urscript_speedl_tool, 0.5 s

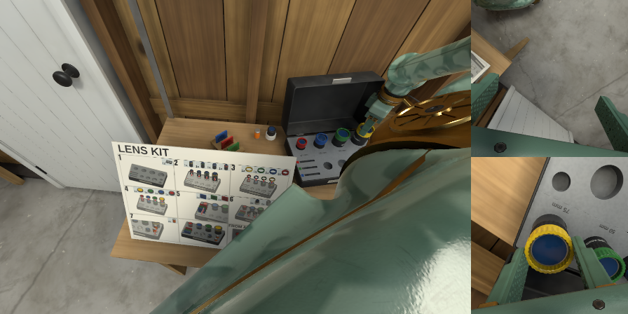R 447 531 495, -1 100 0, -70 0 -71, 49. L -414 317 -12, 0 100 -1, -91 0 -42, 110. Base. Head -42 55. Camera 1443, 0 82 57, 100 0 0

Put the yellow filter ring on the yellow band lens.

speedl(in_tool([0.001, 0.002, 0.000, 0.00, 0.00, 2.09]), a=5) # right
rq_move(163) # right
speedl(in_tool([0.000, 0.000, 0.000, 0.00, 0.00, 0.00]), a=5) # left
rq_move(0) # left
set_base([0.000, 0.000, 0.000])
set_head([0.00, 0.00])
